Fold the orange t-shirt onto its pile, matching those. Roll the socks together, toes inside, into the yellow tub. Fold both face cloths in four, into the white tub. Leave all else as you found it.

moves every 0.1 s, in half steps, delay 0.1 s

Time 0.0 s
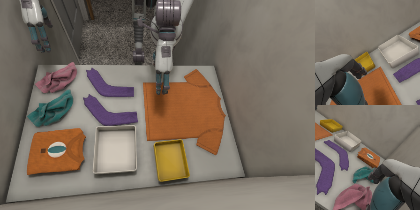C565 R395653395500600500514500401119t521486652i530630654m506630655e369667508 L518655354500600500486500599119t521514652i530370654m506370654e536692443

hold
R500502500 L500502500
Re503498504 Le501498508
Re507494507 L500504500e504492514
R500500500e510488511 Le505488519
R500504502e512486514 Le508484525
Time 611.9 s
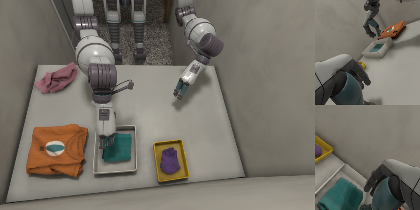C565 R470673292491598485509486401032t521532653i530584654m506584654e429664424 L549682356488597479548524585044t521474653i530410654m506410654e565677490

R476498537497500506500e432508510
R473498542e427508511
R470500548499502506500e423506513
R468498552499502506500e432508520
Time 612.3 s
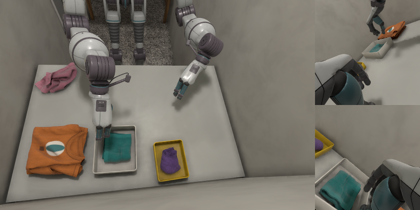C565 R465673299487598483509485402032t521532653i530584654m506584654e415666426 L549682356488597479548524585044t521474653i530410654m506410654e565677490

R463498557499502508500e447514532
R458500564499502508500e457522544
R451500569499502510500e469530556
R445498573499502510500e466530562
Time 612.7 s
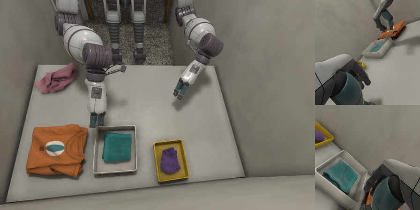C565 R456673313481596482509483402032t521532653i530584654m506584654e403669433 L549682356488597479548524585044t521474653i530410654m506410654e565677490

R438498576498502512500
R434498575498504512500
R432500575498504512500
R430500572498504512500
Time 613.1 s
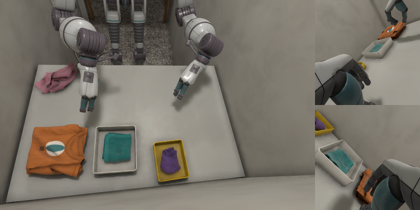C565 R445672326475595480509482402032t521532653i530584654m506584654e394674446 L549682356488597479548524584044t521474653i530410654m506410654e565677490

R429502570498502514500
R431502566498502512500
R432506561500502512500e435494555
R433508553500502512500
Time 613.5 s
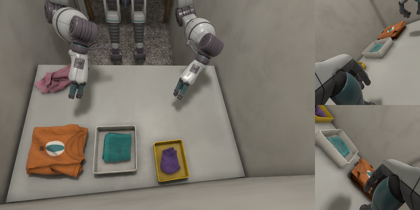C565 R431673341467592478509480402032t521532653i530584654m506584654e381676459 L549682356488597479548524585044t521474653i530410654m506410654e565677490

R437512545500502512500
R443514540502500510500
R450512535503500509500
R455510530501500506500
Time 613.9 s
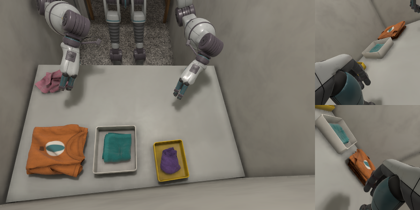C565 R417675352459589478510481402032t521532653i530584654m506584654e369674470 L549682356488597479548524585044t521474653i530410654m506410654e565677490

R498500500500500500500
hold
hold
hold
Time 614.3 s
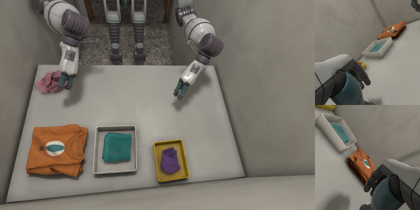C565 R417675352459589478510481402031t521532653i530584654m506584654e368673471 L549682355488597479548524585044t521474653i530410654m506410654e565677490

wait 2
R500500500e523512510
Re548524519
Re565530526
Re567530526
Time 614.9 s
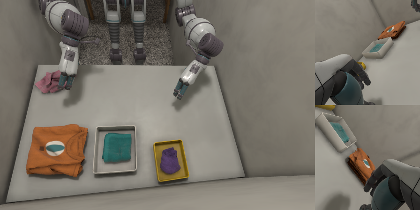C565 R416675352459589478510481402031t521532653i530584654m506584654e372676473 L549682356488597479548524585044t521474653i530410654m506410654e565677490

Re567528526
Re569524525
Re556518519
hold
